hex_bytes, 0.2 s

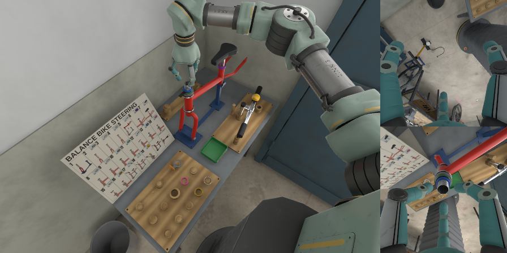R -27 503 566, 0 100 0, 99 0 -15, 45, tips 0 -31 147, 26 15 146, -26 15 147. L -305 303 -157, 0 100 0, 57 0 82, 142, tips 0 82 147, 71 -41 147, -71 -41 147. Base. Camera 897, -3 82 57, 100 3 0

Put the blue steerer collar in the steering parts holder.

7FF80985E800800800AFB800800800800800800800800800800800800800800800000800800800800800800800800800800800800
